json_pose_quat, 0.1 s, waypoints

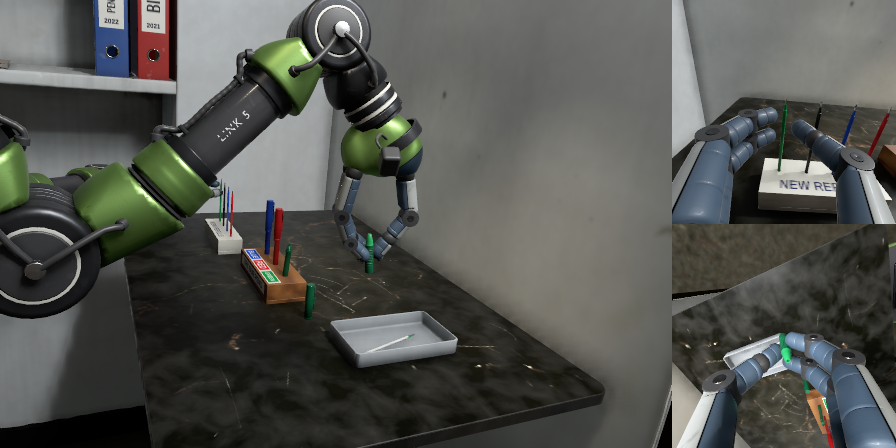R 591 -161 960, 0 0 -100, -98 20 0, 0, tips 0 -9 146, 12 10 147, -12 5 145. L 481 476 863, 100 9 0, 9 -100 0, 14, tips 0 16 146, 12 -15 147, -12 -15 147. Base. Camera 347 -709 1161, 33 90 -29, 94 -31 9
{"right": {"position": [0.591, -0.161, 0.960], "rotation": [0.001, -0.631, 0.776, -0.001], "gripper": 0.000, "thumb": [0.000, -0.009, 0.146], "index": [0.012, 0.010, 0.147], "middle": [-0.012, 0.005, 0.145]}, "left": {"position": [0.481, 0.476, 0.863], "rotation": [0.032, -0.707, -0.031, -0.706], "gripper": 0.014, "thumb": [0.000, 0.016, 0.146], "index": [0.012, -0.015, 0.147], "middle": [-0.012, -0.015, 0.147]}, "base": [0.000, 0.000, 0.000]}

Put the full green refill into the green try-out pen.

{"right": {"rotation": [0.000, -0.631, 0.776, 0.000], "thumb": [0.000, -0.006, 0.144], "index": [0.012, 0.005, 0.145], "middle": [-0.012, 0.005, 0.146]}, "left": {"position": [0.492, 0.477, 0.863], "rotation": [0.033, -0.711, -0.031, -0.702], "gripper": 0.015}, "base": [0.000, -0.001, 0.000]}
